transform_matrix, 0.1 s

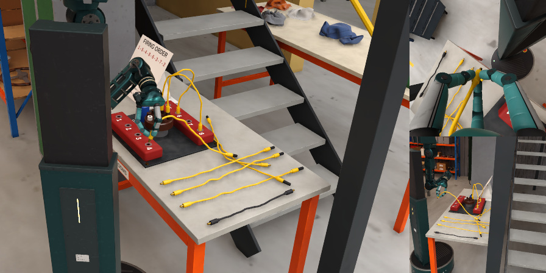R 10 -221 1095, -49 -9 -87, 67 59 -44, 10, tips 0 -14 150, 11 6 151, -12 7 151. Base. Camera -1489 -390 1952, 87 -1 -50, 2 -100 6
matrix: -0.554 0.675 -0.488 0.010 0.801 0.591 -0.093 -0.221 0.225 -0.442 -0.868 1.095; gripper: 0.010; thumb: 0.000 -0.014 0.150; index: 0.011 0.006 0.151; middle: -0.012 0.007 0.151
base: 0.000 0.000 0.000

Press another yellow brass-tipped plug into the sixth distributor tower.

matrix: -0.643 0.670 -0.371 0.061 0.755 0.637 -0.158 -0.223 0.131 -0.382 -0.915 1.079; gripper: 0.014; thumb: -0.001 0.009 0.136; index: -0.016 -0.010 0.129; middle: 0.016 -0.013 0.128
